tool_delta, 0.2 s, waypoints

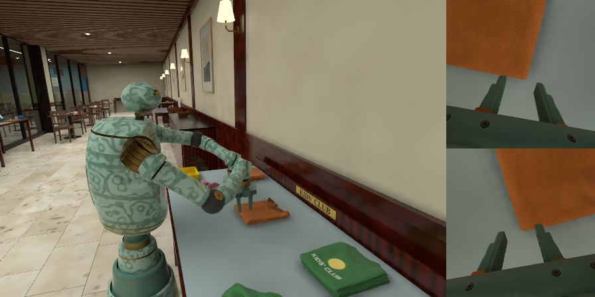R 91 575 1159, 5 100 1, 96 -6 26, 45. L 52 579 1312, 5 100 1, -96 5 -27, 44. Base. Camera 659, -1 23 97, 100 3 0

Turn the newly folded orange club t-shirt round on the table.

R500501504500500500500 L500500504500500500500 B500500500
